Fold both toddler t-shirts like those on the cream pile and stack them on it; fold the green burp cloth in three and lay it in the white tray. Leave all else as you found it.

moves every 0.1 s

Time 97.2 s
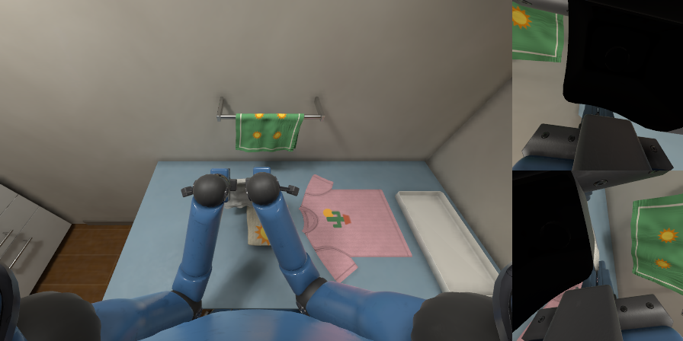C552 R503644353502577564502436577007e536655268 L474644352502577564498564423007e451657264 E500552

R507499503 L507499503
R510499505 L510499505
R513499507 L512498507
R514498508 L514498508
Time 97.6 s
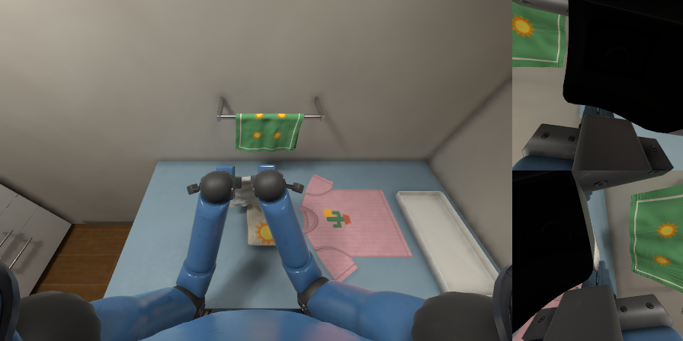C552 R508644355502577564502436577007e537655269 L478644354501577564499564423007e453656267 E500552

R515499508 L515499508
R515499508 L515499508
R515499507 L515499508
R515499508 L514499508
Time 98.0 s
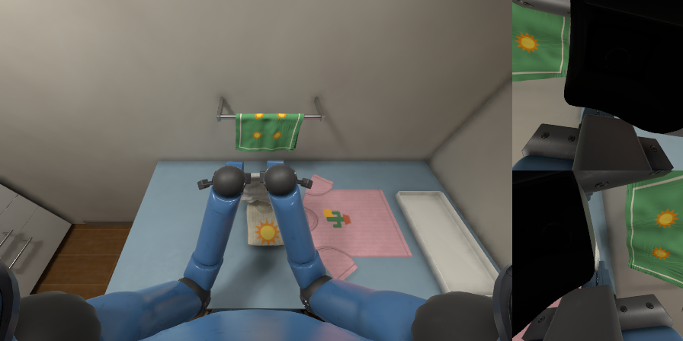C552 R514644358502577564502436577007e539655270 L485644358501577564498564423007e456655270 E500552

R516500508 L515500509
R517500509 L516500510
R517500510 L517500510
R517501510 L517501510
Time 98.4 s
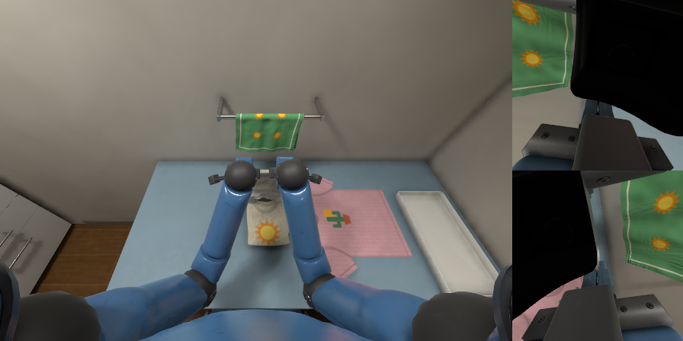C552 R522644362502577564502436577007e541654271 L492644362501577564498564423007e460653274 E500552

R514502507 L514502508
R509503504 L509502505
R504507498 L504506498
R501511493 L501510493
